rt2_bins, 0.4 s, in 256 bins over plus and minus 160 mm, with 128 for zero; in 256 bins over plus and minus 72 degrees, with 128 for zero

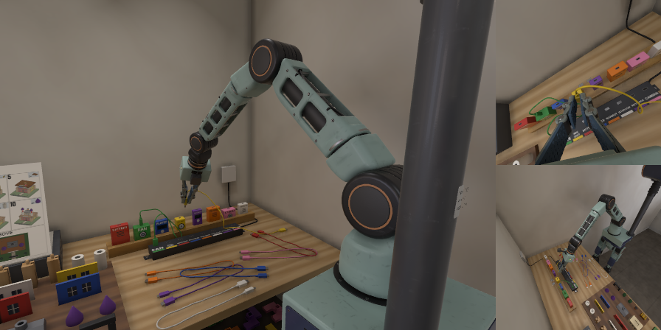R 746 36 170, 56 -1 -83, -29 -94 -18, 10. Camera -192 448 518, 78 -58 -22, -59 -80 0

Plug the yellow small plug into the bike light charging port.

0 150 137 102 107 115 148 255
